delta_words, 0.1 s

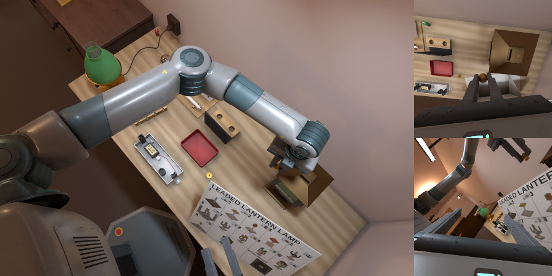R 54 834 -36, -34 -4 94, 47 86 21, 128. L 260 831 210, -1 100 0, 84 1 -55, 24. Base. Camera 1927, 3 94 35, 100 -3 0

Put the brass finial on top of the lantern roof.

R right 0 L right 67 up 14 near 13 tipaway 1 ccw 9 tipright 1 close 3 B500500500
